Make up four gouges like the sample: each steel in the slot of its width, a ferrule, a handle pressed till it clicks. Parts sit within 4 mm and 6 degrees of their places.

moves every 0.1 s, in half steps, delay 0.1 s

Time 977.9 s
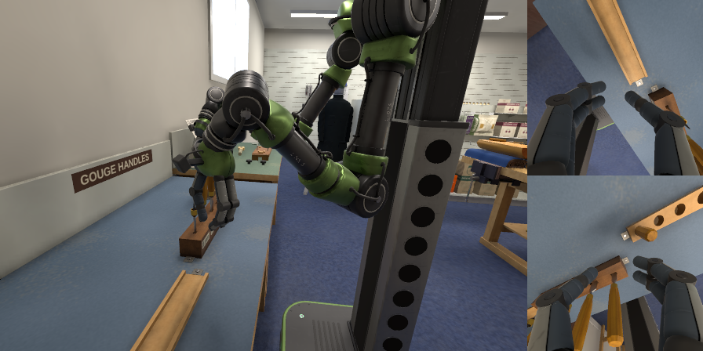C516 R445557499502600501548498588049t500467645i512533646m488533646e530536505 L475554361494600493423500564027t500523646i512479647m488479647e556546387

R511544581498502503500
R509540560
R506528536
hold
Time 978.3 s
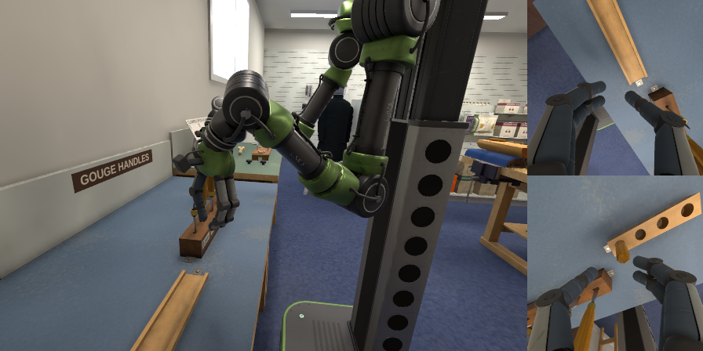C516 R446563510501600500548500588049t500467645i512533646m488533646e533537508 L475554361494600493423500564027t500523646i512479647m488479647e556546387

hold
hold
hold
hold
hold
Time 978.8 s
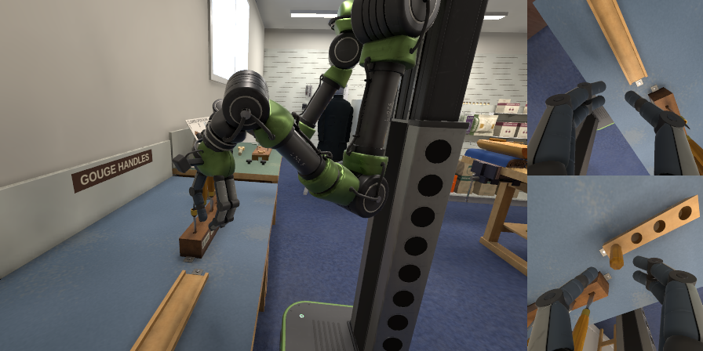C516 R446564511501600500548500588049t500466645i512533646m488533646e534537508 L475554361494600493423500564027t500523646i512479647m488479647e556546387

hold
hold
R501498498
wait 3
R503512500499498502500t500504500i500496500m500496500
R503526500500498503500
R503538500t500505500i500496500m500496500
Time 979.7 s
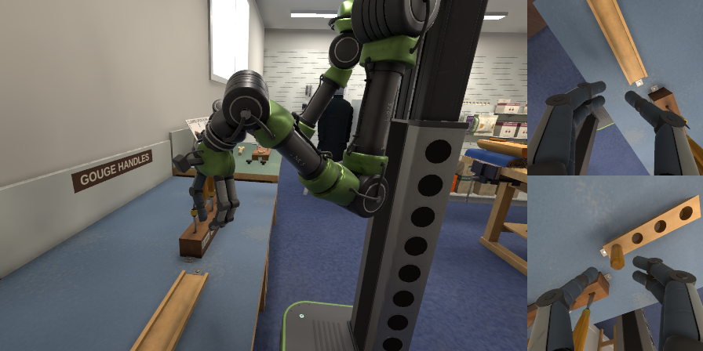C516 R446566511500600500548500588045t500469645i512531646m488530646e534537508 L475554361494600493423500564027t500523646i512479647m488479647e556546387

R502542501t500505500i500496500m500496500
R502540501t500504500i500496500m500496500
R502538501t500504500i500496500m500496500
R503526500t500504500i500496500m500496500
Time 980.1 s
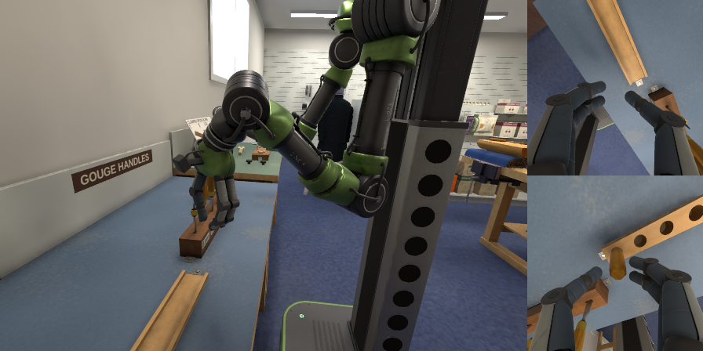C516 R446573511500600500548500588035t500474645i512526646m488526646e536538508 L475554361494600493423500564027t500523646i512479647m488479647e556546387

Rt500504500i500496500m500496500
Rt500504500i500496500m500496500
Rt500504500i500496500m500496500
Rt500504500i500496500m500496500
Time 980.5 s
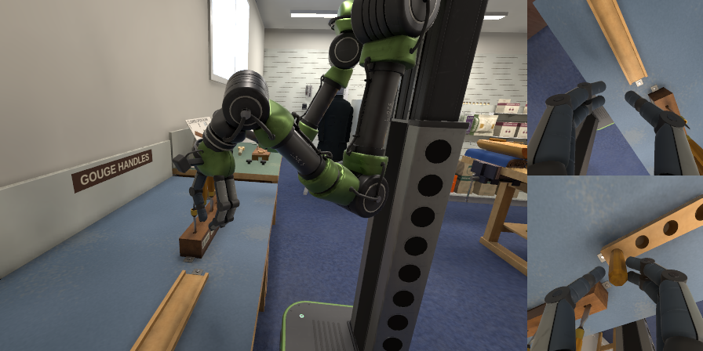C516 R446575511500600500548500588026t500478645i512522646m488522646e537538508 L475554361494600493423500564027t500523646i512479647m488479647e556546387

Rt500504500i500496500m500496500
Rt500504500i500496500m500496500
Rt500504500i500496500m500496500
Rt500502500i500496500m500496500
Rt500501500i500499500m500500501
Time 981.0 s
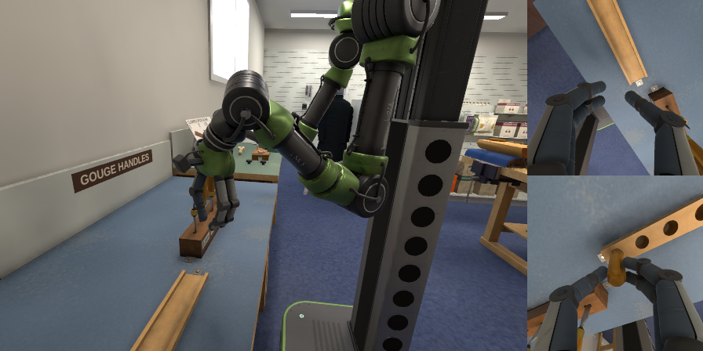C516 R446574511500600500548500588018t500482646i512518647m488517647e537538508 L475554361494600493423500564027t500523646i512479647m488479647e556546387

Rt500512495i500492497m500492497
Rt500523489i500483493m500483493
R502486501t500529483i500477489m500477489
R502462501t500527485
R499438484i500476489m500476489
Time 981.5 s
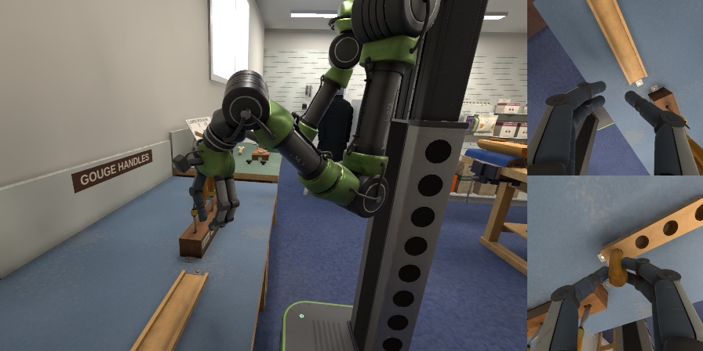C516 R446574511500600500548500588013t500486644i512517646m488516646e536538508 L475554361494600493423500564027t500523646i512479647m488479647e556546387

R497426456501500498500
R491428423
R490436394502500497500
R490446377
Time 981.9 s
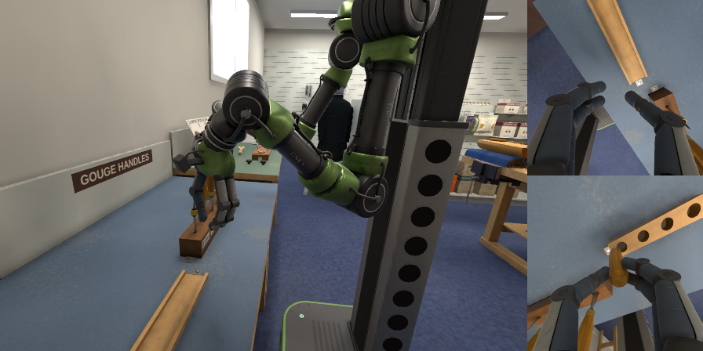C516 R445563504500600501548499588013t500486643i512517646m488516646e533537505 L475554361494600493423500564027t500523646i512479647m488479647e556546387

R491452368500498497500
R492454367500498497500
R492454367
R494456368
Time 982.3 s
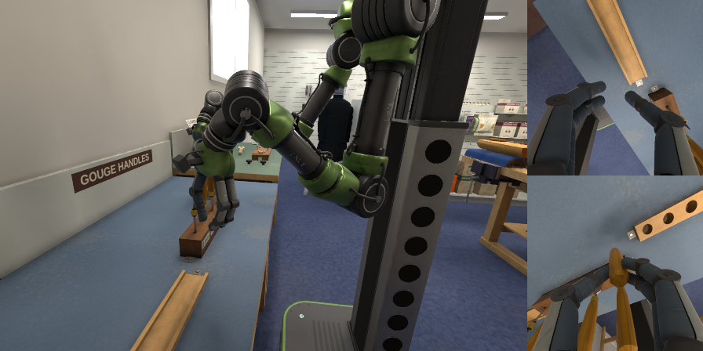C516 R443555482502600502547497588013t500486643i512517646m488516646e528535497 L475554361494600493423500564027t500523646i512479647m488479647e556546387

R497456367
R499456367
R499456367
R501456368500500503500
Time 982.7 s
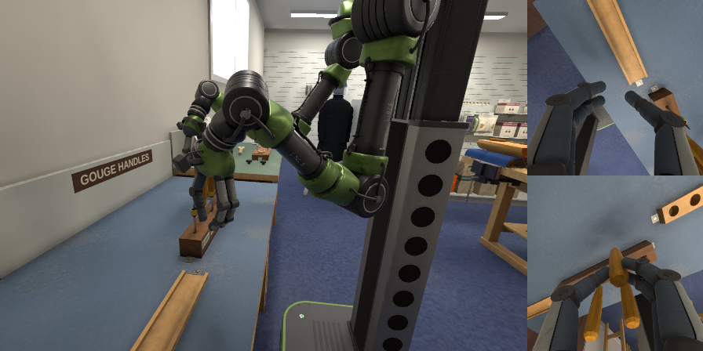C516 R442548460503600502547497588013t500486643i512517646m488516646e523531488 L475554361494600493423500564027t500523646i512479647m488479647e556546387

R501454368
R505454369499500504500
R508456368
R517460367
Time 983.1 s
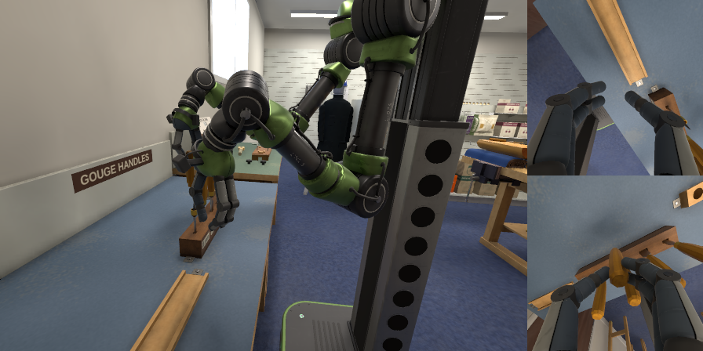C516 R442540438501600502547497588013t500486643i512517646m488516646e519526478 L475554361494600493423500564027t500523646i512479647m488479647e556546387

R528466368t500525487m500476488
R541476377502500501500
R552486390503500500500
R554494408504500498500
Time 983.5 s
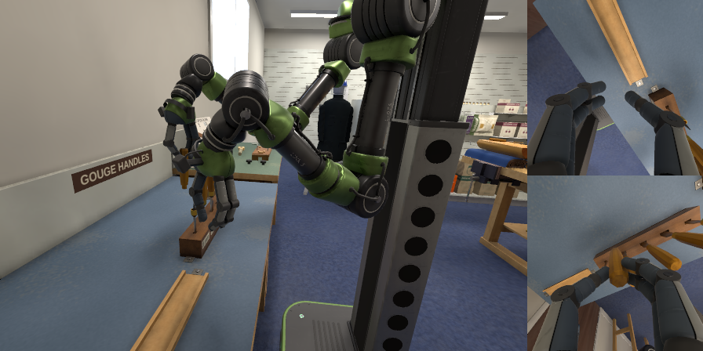C516 R446536416501600503547497588013t500486644i512517646m488516646e519522467 L475554361494600493423500564027t500523646i512479647m488479647e556546387

R551502428505500496500
R539504452
R523504475
hold
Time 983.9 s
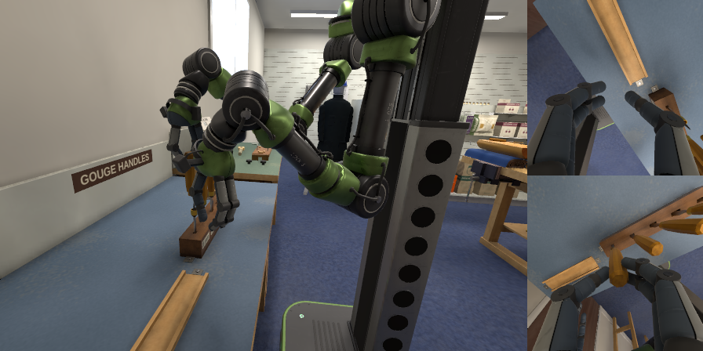C516 R454536405502600506547494588013t500486644i512517646m488516646e522521461 L475554361494600493423500564027t500523646i512479647m488479647e556546387

hold
R503498502
hold
hold
hold
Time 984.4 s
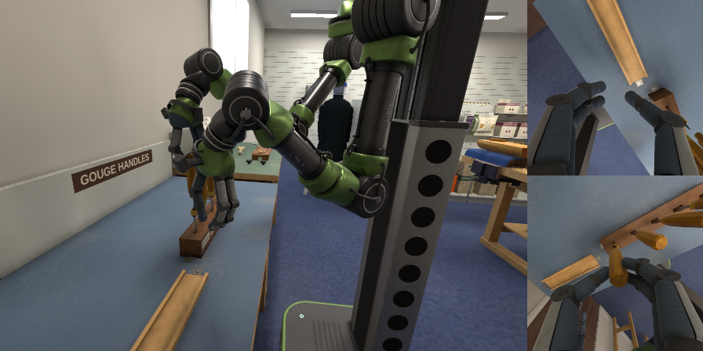C516 R454536404502600506547494588013t500486644i512517646m488516646e522521461 L475554361494600493423500564027t500523646i512479647m488479647e556546387

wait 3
R502498504
hold
Rt500524488i500475489m500475488
hold
hold
R503500502
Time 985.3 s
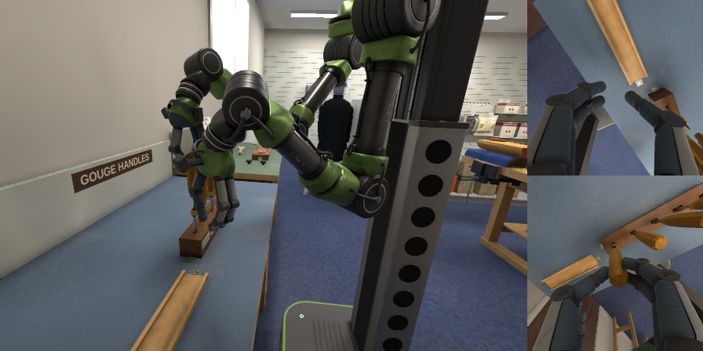C516 R454536404502600506547494588013t500486644i512516646m488516646e522521461 L475554361494600493423500564027t500523646i512479647m488479647e556546387

R505502503498500499500
R505506503
R507508505497502498500
R505508503
R505510503
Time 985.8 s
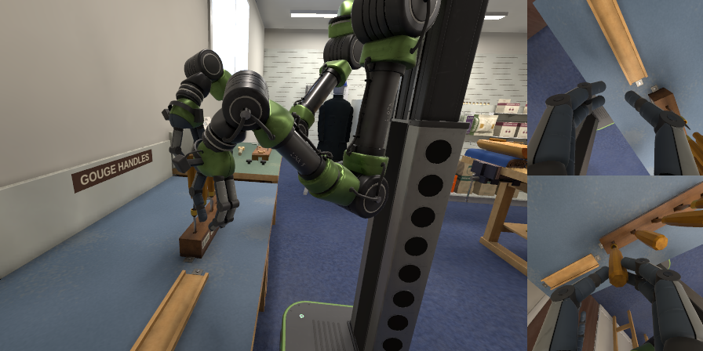C516 R455537404503600504547494588013t500486644i512516646m488516646e522522462 L475554361494600493423500564027t500523646i512479647m488479647e556546387

R503510502
R503512502
R503512502
R502512501
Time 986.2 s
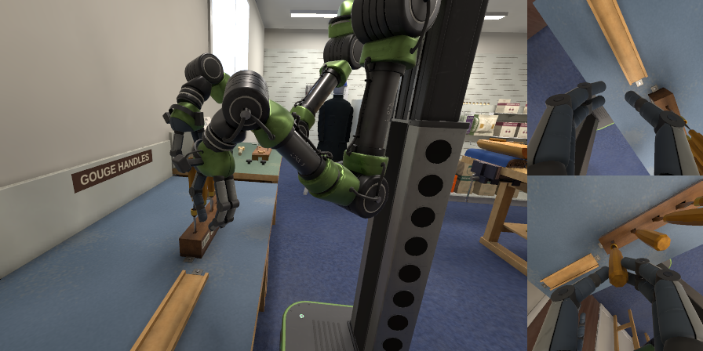C516 R455539404504600504547495588013t500486644i512516646m488516646e523523463 L475554361494600493423500564027t500523646i512479647m488479647e556546387

R502512501
R502512501
R503514502
R503514502
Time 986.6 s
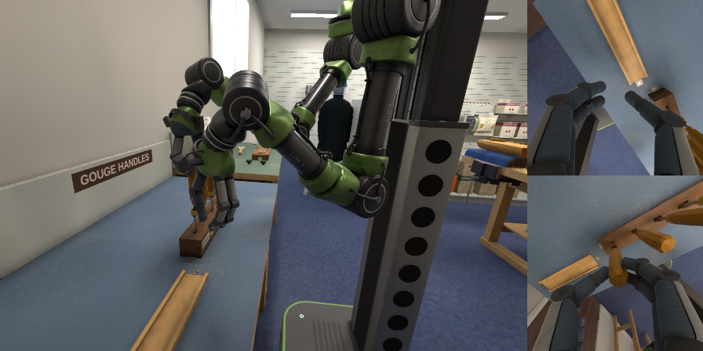C516 R455542404504600504547495588013t500486644i512516646m488516646e524524463 L475554361494600493423500564027t500523646i512479647m488479647e556546387

R503512502
R503512502
R503512502
R502512501
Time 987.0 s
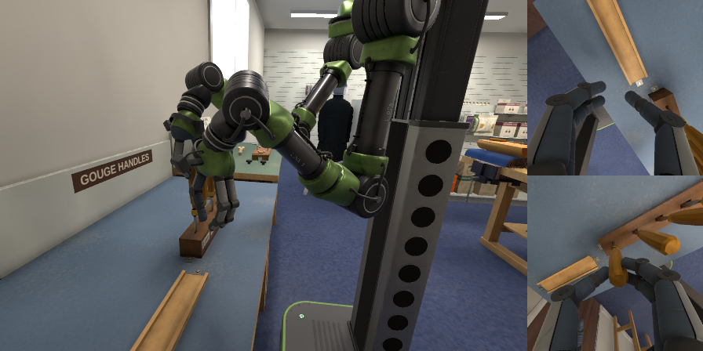C516 R455544404504600504547495588013t500486644i512516646m488516646e525525464 L475554361494600493423500564027t500523646i512479647m488479647e556546387

R502512501
R502512501
R503512502
R503512502
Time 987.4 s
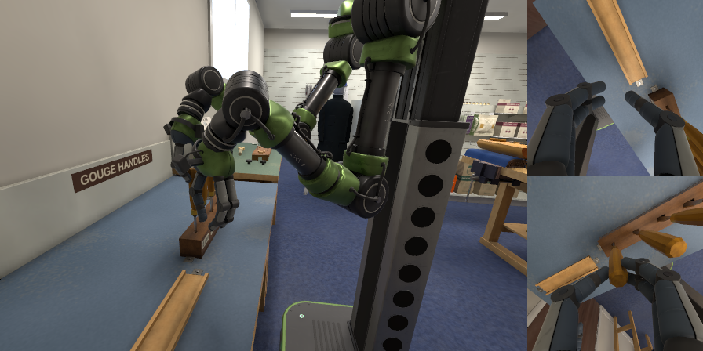C516 R455546404504600504547495588013t500486644i512516646m488516646e525525464 L475554361494600493423500564027t500523646i512479647m488479647e556546387

R503512502
R502512501
R503514502
R503520502
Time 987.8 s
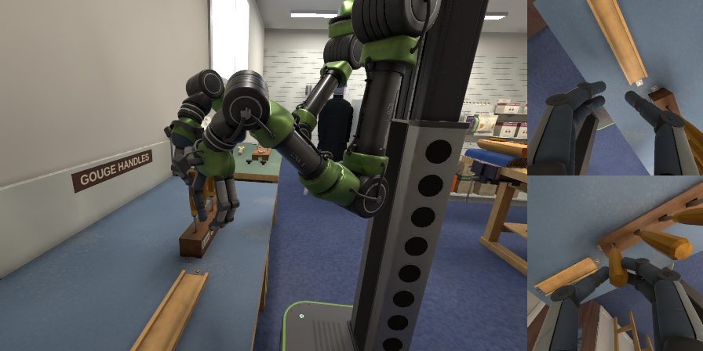C516 R455548404503600504547495588013t500486644i512516646m488516646e525525464 L476554361494600493423500564027t500523646i512479647m488479647e556546387

R502524504
R504528505
R500498503500500500500t500527485i500477490m500478490
R502496504
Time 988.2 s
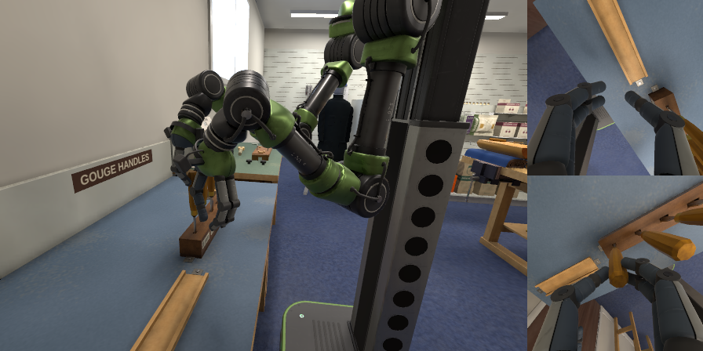C516 R455548404503600503547496588013t500486644i512516646m488516646e525525464 L476554361494600493423500564027t500523646i512479647m488479647e556546387

hold
R503498502
hold
hold
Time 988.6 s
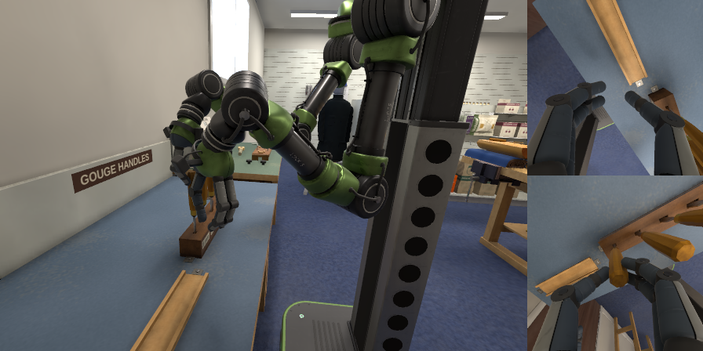C516 R455548404503600504547495588013t500486644i512517646m488516646e526526465 L475554361494600493423500564027t500523646i512479647m488479647e556546387

hold
hold
R502498504t500517493i500486495m500486495
Rt500503499i500497499m500497499
Rt500499500i500501500m500501500
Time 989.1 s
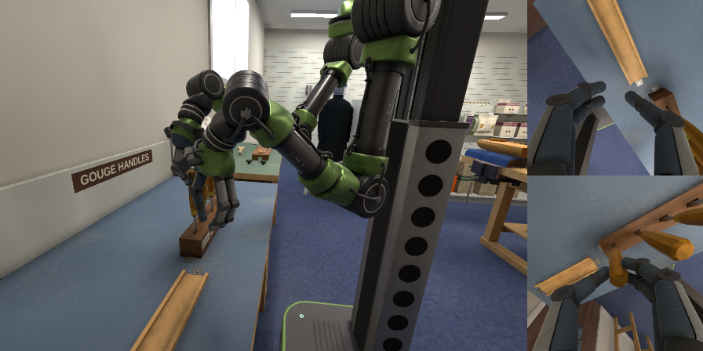C516 R455548404503600504547495588014t500486644i512517646m488516646e526526465 L475554361494600493423500564027t500523646i512479647m488479647e556546387

R503496502t500498500i500502500m500502500
R502478501t500497500i500503500m500503500
R500456500t500493500i500506500m500506500
R495430497499500502500t500482501i500516500m500516500
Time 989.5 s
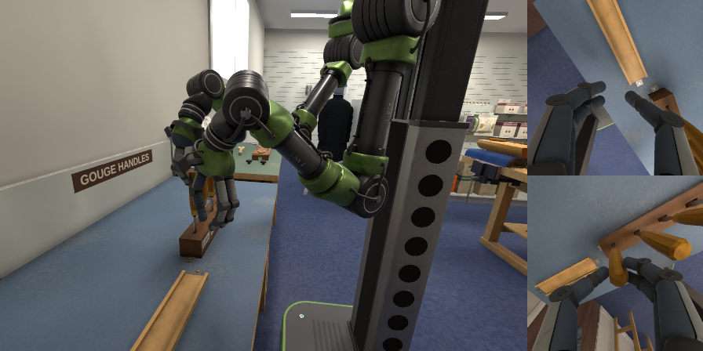C516 R455546404503600504547495588020t500483644i512520647m488520646e525525464 L475554361494600493423500564027t500523646i512479647m488479647e556546387

R491414491497498505500t500476501i500520500m500521500
R480402483493500510500t500481501m500517500
R472398477491500513500
R466402476489500512500
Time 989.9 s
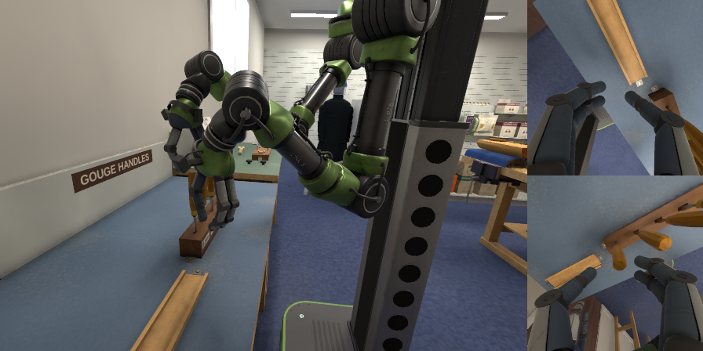C516 R453533402500600501547499588061t500460645i512539647m488539647e520520461 L475554361494600493423500564027t500523646i512479647m488479647e556546387

R467410477489500512500
R474426481492500511500
R480442486493500510500
R489464492
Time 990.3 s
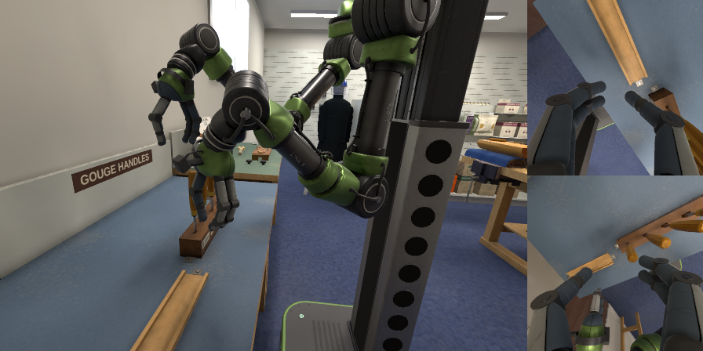C516 R447519398493600496547507588065t500459645i512541647m488541647e516514457 L475554361494600493423500564027t500523646i512479647m488479647e556546387

hold
hold
hold
R503498502
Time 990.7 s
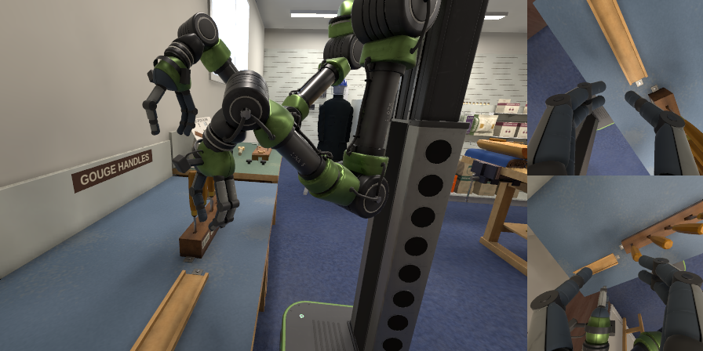C516 R445516397491599495547509588065t500459645i512541647m488541647e515513457 L475554361494600493423500564027t500523646i512479647m488479647e556546387

hold
hold
hold
hold
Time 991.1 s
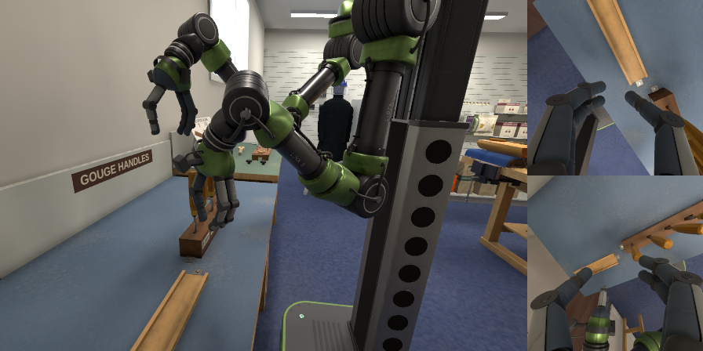C516 R446515397491599495547509588065t500459645i512541646m488541647e515513457 L475554361494600493423500564027t500523646i512479647m488479647e556546387

hold
hold
hold
hold
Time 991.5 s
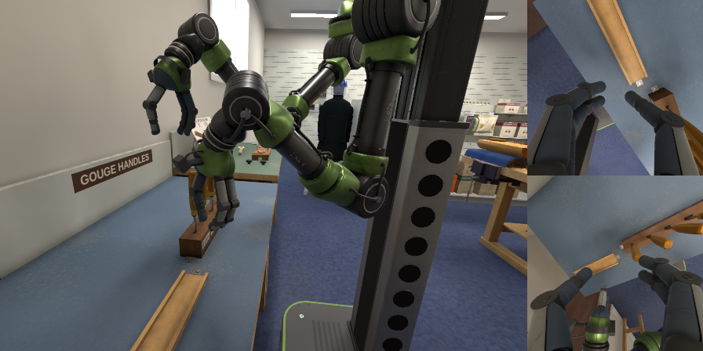C516 R446515397491599495547509588065t500459645i512541647m488541647e515513457 L475554361494600493423500564027t500523646i512479647m488479647e556546387

done
